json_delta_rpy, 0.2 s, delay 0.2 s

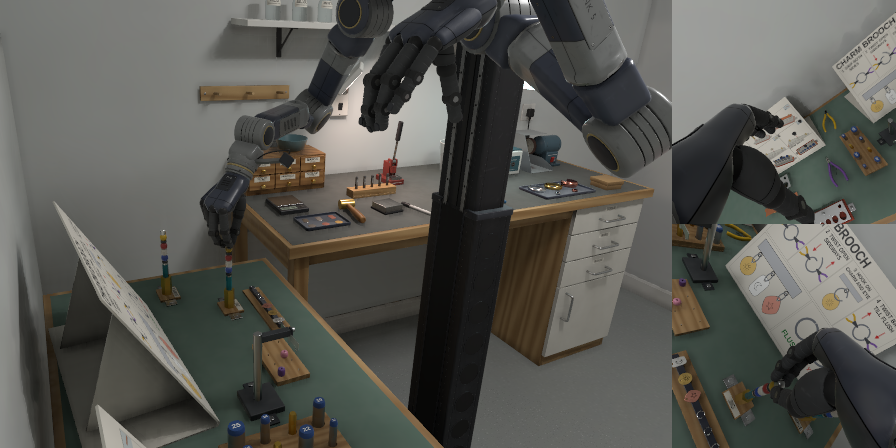R 439 -103 161, 0 0 -100, 83 56 0, 4, tips 15 37 124, 23 55 125, 7 56 126, -10 42 57, -22 41 52. L 383 420 514, 0 0 -100, -100 0 0, 96, tips 15 12 123, 21 -106 124, 4 -106 125, -13 -107 122, -28 -104 102. Base. Camera 753 922 617, -45 -82 -36, -88 47 5

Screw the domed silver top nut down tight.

{"right": {"position": {"x": 0.7, "y": 0.7, "z": 0.7}, "rotation": {"roll": 0.1, "pitch": -0.2, "yaw": -18.7}, "grip": 0.00}, "left": {"position": {"x": 0.1, "y": 0.7, "z": -0.2}}}
